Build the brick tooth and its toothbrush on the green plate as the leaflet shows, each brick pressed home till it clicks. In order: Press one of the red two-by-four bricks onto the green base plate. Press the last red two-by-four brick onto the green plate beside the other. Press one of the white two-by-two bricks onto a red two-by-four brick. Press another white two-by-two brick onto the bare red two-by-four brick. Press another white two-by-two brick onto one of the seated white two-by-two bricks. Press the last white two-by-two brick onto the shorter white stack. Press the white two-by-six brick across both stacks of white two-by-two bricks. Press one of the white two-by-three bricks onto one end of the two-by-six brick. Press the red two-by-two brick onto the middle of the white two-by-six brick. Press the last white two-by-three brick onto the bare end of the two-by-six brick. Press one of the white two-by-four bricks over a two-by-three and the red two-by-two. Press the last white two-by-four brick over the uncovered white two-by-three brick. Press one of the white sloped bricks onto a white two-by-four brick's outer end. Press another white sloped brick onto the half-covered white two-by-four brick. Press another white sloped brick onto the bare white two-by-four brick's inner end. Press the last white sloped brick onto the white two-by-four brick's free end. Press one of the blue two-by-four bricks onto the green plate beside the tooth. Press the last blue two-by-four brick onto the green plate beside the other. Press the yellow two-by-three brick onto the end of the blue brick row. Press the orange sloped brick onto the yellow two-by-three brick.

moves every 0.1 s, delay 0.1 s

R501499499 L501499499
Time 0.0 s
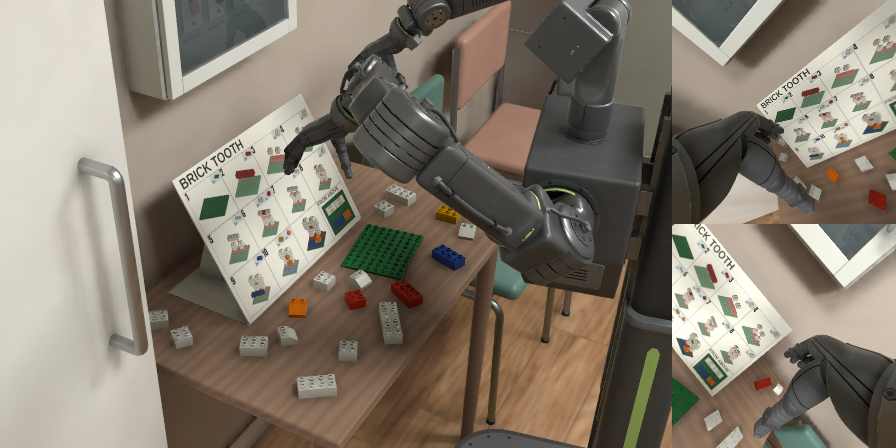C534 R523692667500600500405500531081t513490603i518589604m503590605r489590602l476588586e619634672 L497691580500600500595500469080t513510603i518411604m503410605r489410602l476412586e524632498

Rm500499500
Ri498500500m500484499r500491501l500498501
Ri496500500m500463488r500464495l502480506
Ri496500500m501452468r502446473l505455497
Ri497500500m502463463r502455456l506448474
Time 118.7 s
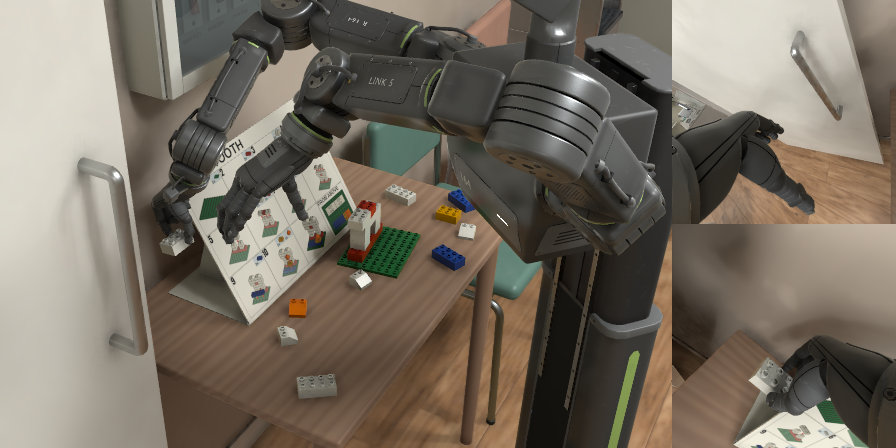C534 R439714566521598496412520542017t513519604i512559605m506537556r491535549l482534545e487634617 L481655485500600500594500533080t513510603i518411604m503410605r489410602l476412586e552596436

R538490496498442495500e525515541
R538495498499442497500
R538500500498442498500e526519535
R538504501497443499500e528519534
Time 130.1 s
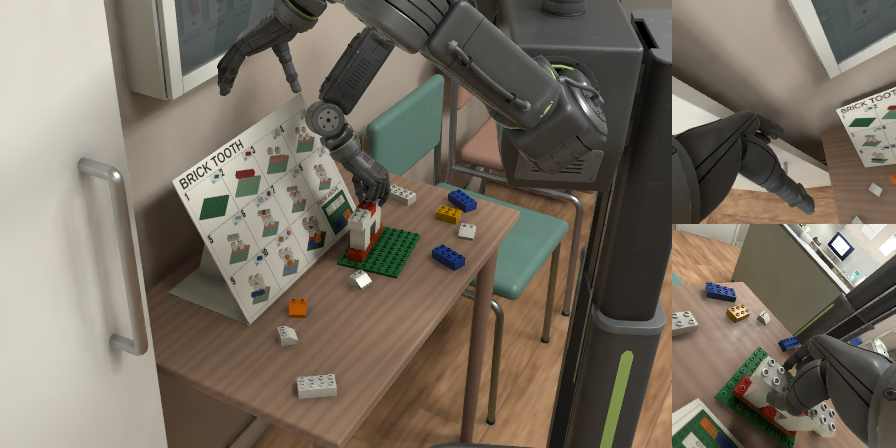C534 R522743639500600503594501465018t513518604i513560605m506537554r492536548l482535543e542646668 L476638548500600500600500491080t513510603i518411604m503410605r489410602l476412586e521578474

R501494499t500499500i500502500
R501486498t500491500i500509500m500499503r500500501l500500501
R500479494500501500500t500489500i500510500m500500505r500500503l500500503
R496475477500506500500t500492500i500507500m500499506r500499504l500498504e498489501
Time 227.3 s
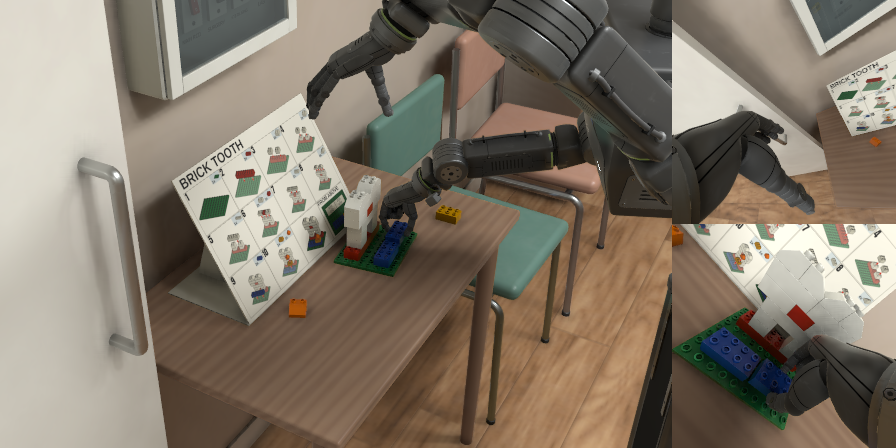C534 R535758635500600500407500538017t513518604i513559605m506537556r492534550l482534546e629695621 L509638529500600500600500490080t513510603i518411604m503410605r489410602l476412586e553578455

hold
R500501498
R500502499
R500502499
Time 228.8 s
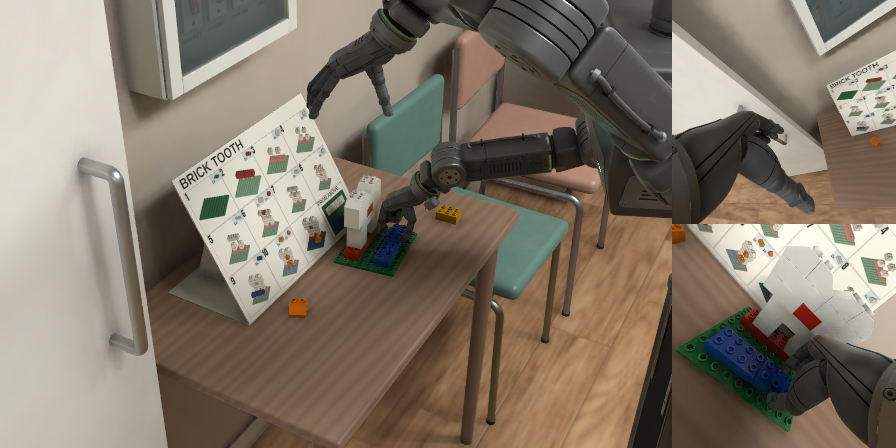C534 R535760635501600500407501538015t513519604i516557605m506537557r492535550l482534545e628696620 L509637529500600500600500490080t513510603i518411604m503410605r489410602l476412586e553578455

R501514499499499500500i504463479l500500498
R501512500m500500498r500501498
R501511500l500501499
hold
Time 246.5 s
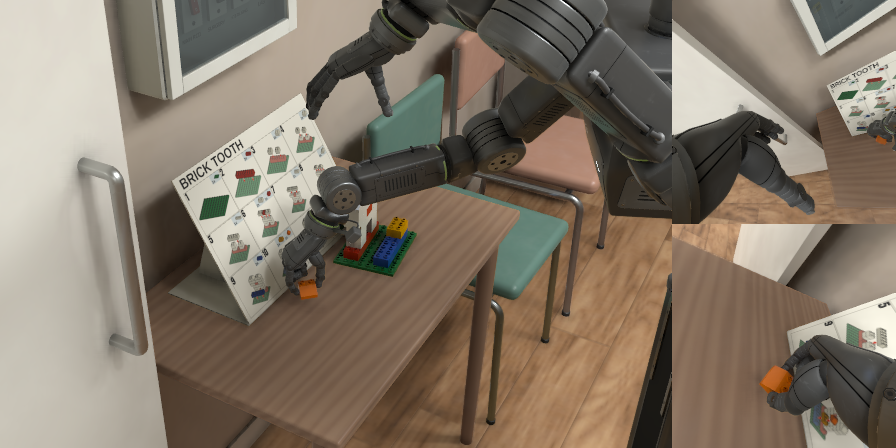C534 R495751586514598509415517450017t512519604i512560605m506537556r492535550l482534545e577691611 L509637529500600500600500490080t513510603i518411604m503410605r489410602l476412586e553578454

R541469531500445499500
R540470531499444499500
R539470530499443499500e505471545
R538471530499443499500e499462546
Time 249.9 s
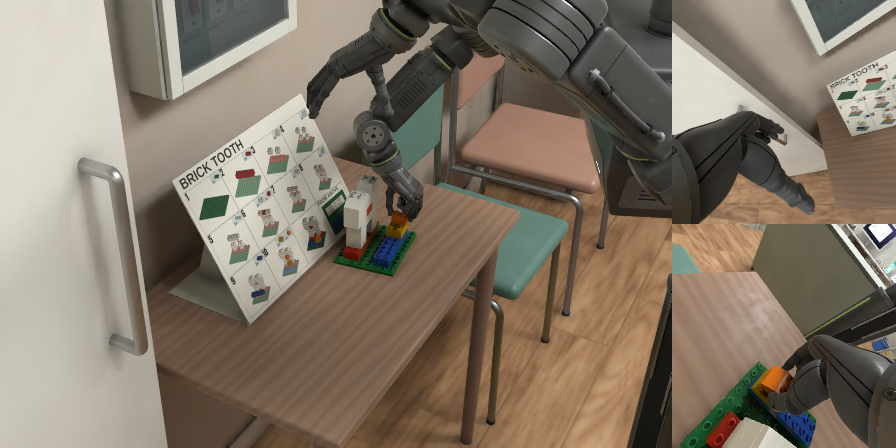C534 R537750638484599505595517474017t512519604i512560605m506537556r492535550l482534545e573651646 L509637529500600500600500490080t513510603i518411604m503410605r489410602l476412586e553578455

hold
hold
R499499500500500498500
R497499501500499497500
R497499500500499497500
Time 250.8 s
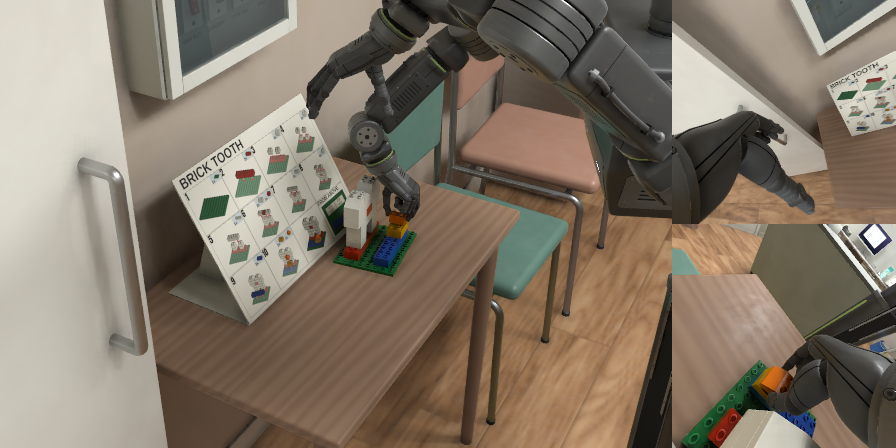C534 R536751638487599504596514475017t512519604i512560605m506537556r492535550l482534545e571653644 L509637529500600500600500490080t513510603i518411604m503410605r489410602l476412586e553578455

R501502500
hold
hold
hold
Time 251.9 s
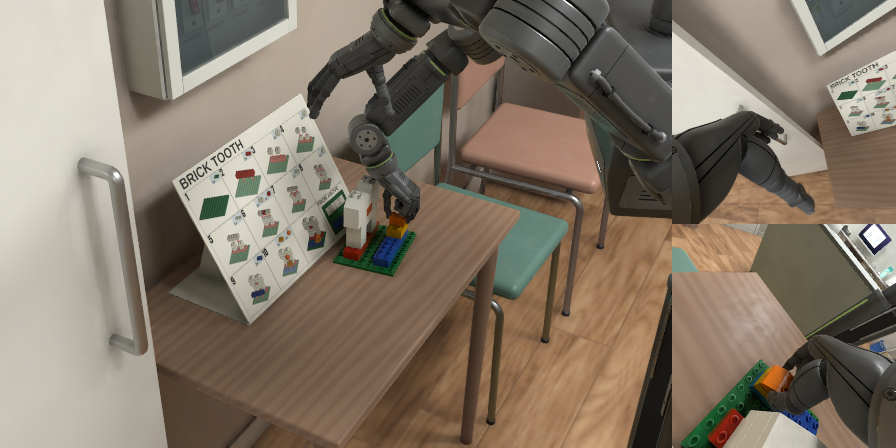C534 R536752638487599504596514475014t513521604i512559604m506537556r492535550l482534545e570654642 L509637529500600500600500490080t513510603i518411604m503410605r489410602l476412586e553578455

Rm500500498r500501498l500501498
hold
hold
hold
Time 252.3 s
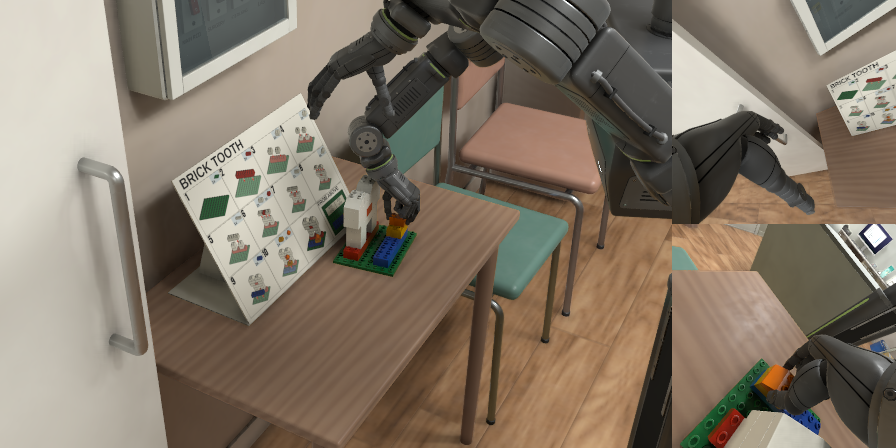C534 R536753638487599504596514475014t513521604i512558604m506537554r492536548l481535543e570655642 L509637529500600500600500490080t513510603i518411604m503410605r489410602l476412586e553578455

R501503500t502522493i504479494
R501500500t500499500i500499500
R500499500i500501500
R500499500t500499500i499501500
R500497499t500499500i500501500
R501494499t500498500i500502500
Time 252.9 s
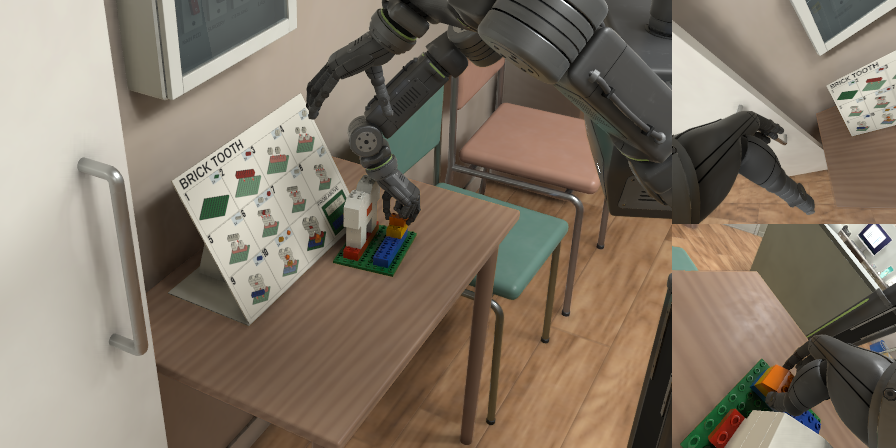C534 R536753638487599504596513475019t513518604i512561605m506537554r492536548l481535543e570654643 L508638529500600500600500490080t513510603i518411604m503410605r489410602l476412586e553578455

R501488499t500490500i500509500m500499503r500498502l500500502
R502481499i500512500m500500505r500499503l501498504
R507468497t499492500i500508501m500499506r500498504l501497504e509477515
R514456494i500502500m500500505r500499505l501498504e519469522
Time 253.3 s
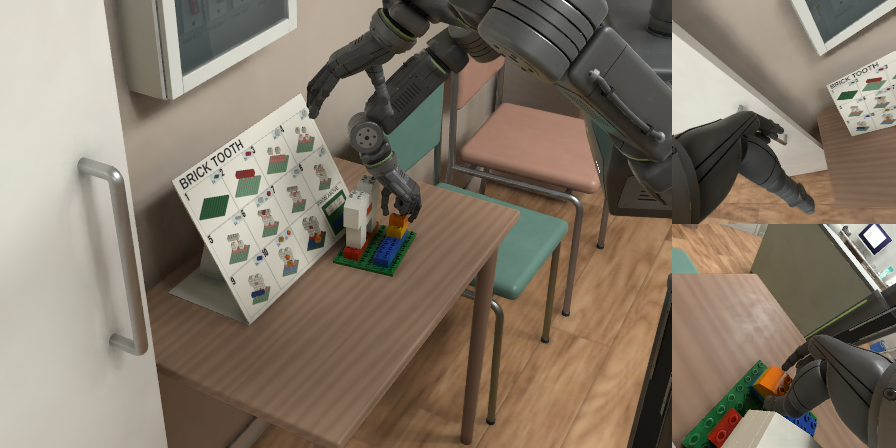C534 R536748638487599504596514475032t513509604i512572605m506537558r492535550l482533546e572651645 L508637529500600500600500490080t513510603i518411604m503410605r489410602l476412586e553578455

R526447489m500500504l500500503e528463527
R536445485r500500503
R543454482l500500502
R545468482t500501500
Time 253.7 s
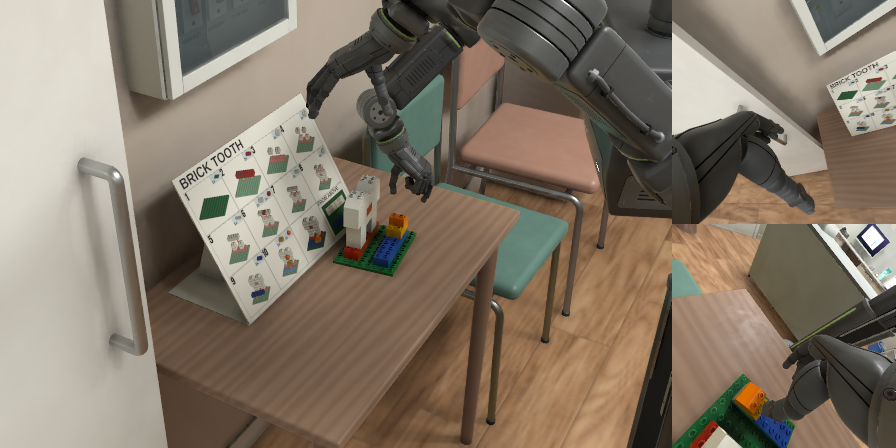C534 R544733635486599505596514475033t512508604i512570605m506537562r492534554l482533549e583639654 L509637529500600500600500490080t513510603i518411604m503410605r489410602l476412586e553578455

R534487486r500500501
R522501491
R510506495
hold
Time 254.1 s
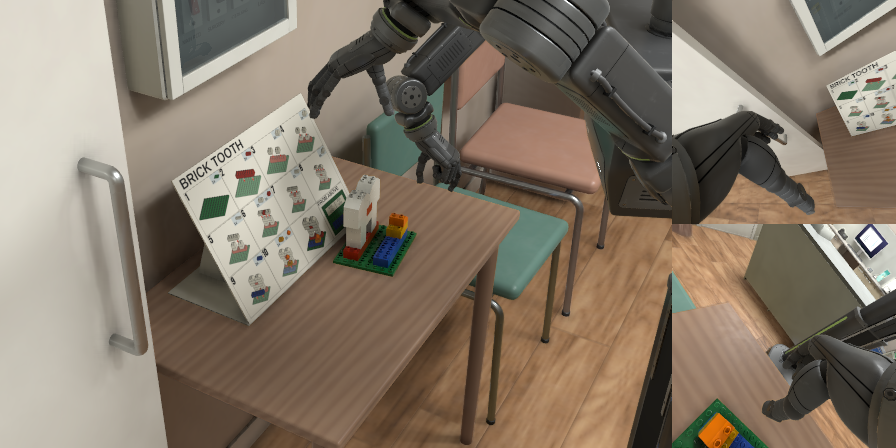C534 R554728631486599504596514475033t513508604i512570605m506537562r492534555l482533550e590638657 L509637529500600500600500490080t513510603i518411604m503410605r489410602l476412586e553578455

hold
hold
hold
hold
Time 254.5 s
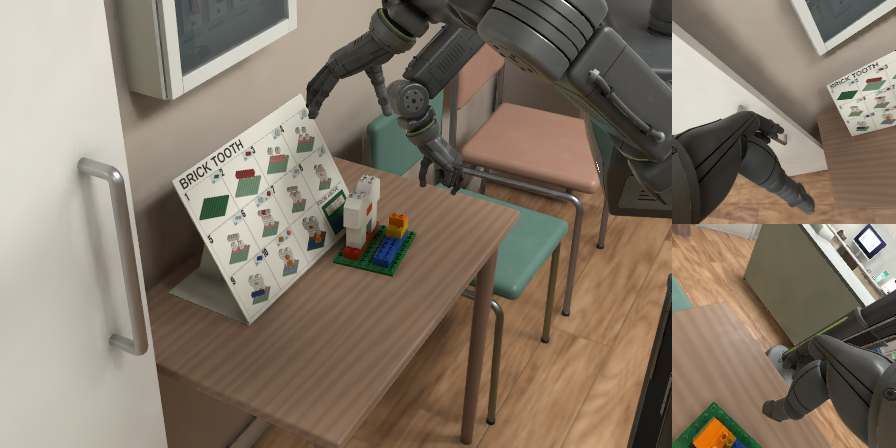C534 R555729631487599504596514475033t513508604i512570605m506537562r492534555l482533550e590638657 L509637529500600500600500490080t513510603i518411604m503410605r489410602l476412586e553578455

hold
hold
hold
hold
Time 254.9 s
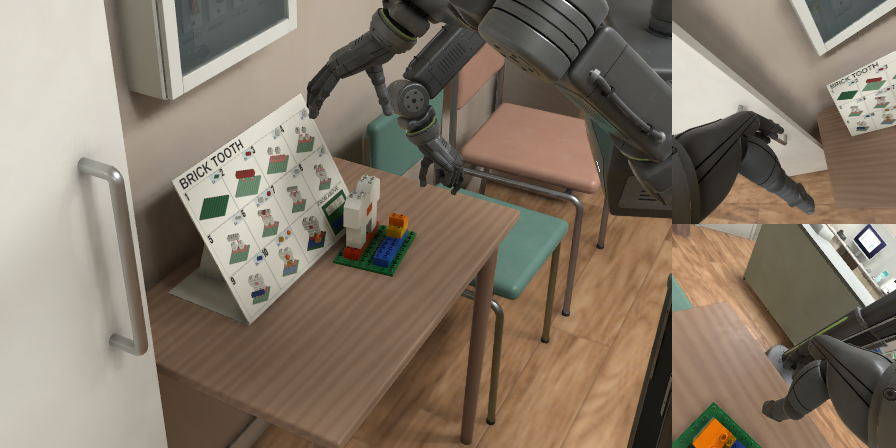C534 R555729631487599504596514475033t513508604i512570605m506537562r492534555l482533550e589638657 L508637529500600500600500490080t513510603i518411604m503410605r489410602l476412586e553578455

hold
hold
hold
hold
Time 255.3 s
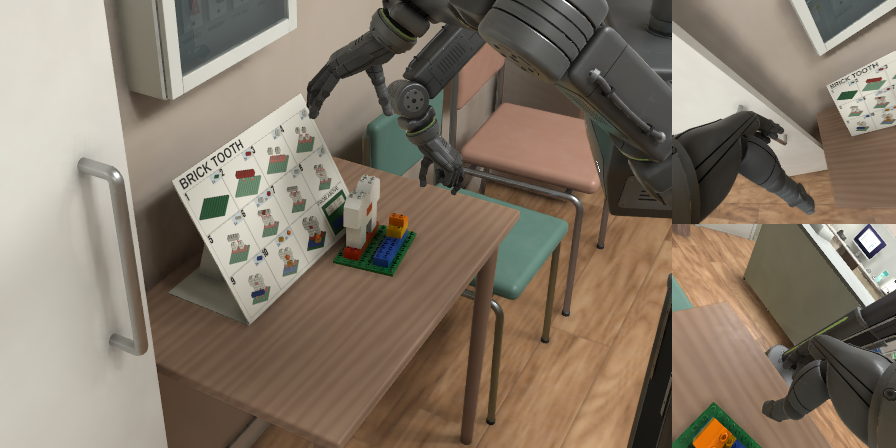C534 R555729631487599504596514475033t513508604i512570605m506537562r492534555l482533550e589638657 L509637529500600500600500490080t513510603i518411604m503410605r489410602l476412586e553578455

done
